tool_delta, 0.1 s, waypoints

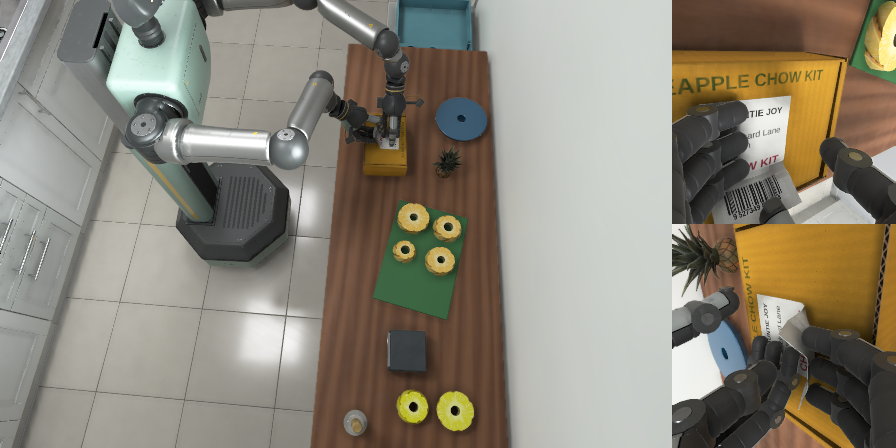R 122 1227 800, 73 68 -4, -68 73 2, 22, tips 0 -14 143, 23 21 147, 0 25 146, -23 22 146. L 170 1234 783, -1 82 -57, -5 -57 -82, 50, tips 0 35 145, 23 -33 147, 0 -33 147, -23 -32 147. Base. Camera 1333, -1 93 36, 100 1 0

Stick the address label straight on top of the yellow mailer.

R500498500500500500514t500491501i500502500m500505499r500501500 L500496504501499501501t500500501i500498501m500498500r500484501 B500500500
